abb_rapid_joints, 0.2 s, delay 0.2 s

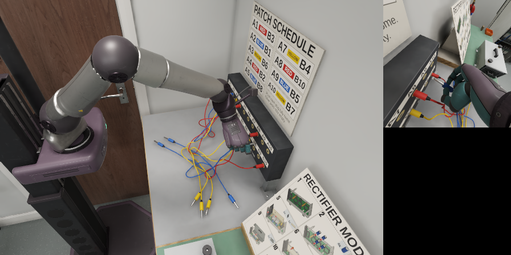R joints 32 48 40 88 104 -57 -40, 648 -124 195, 34 15 -93, 0 -99 -15, 1, tips 18 35 107, 18 57 108, 6 45 62, -10 43 55, -22 42 51. Torso joints 804. Base. Camera 346 -642 836, 15 71 -69, 98 -22 -1
MoveAbsJ [31.6,48.5,40.4,87.9,104.4,-57.0,-40.5], vmax, fine, tool0;
g_MoveTo 1.4;
Set_thumb [18.4,34.7,106.5];
Set_index [18.3,57.4,108.3];
Set_middle [6.2,44.8,62.4];
Set_ring [-10.3,43.3,55.2];
Set_little [-21.9,41.7,50.6];
Set_torso [804.2];
Set_base [0.0,0.0,0.0];

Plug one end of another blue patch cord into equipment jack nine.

MoveAbsJ [30.2,53.5,42.6,76.7,111.2,-66.7,-58.9], vmax, fine, tool0;
g_MoveTo 0.0;
Set_thumb [20.4,52.2,96.0];
Set_index [22.3,41.5,98.3];
Set_middle [6.2,44.8,62.8];
Set_ring [-10.6,43.3,55.2];
Set_little [-21.2,40.8,51.4];
Set_base [0.2,0.0,0.0];
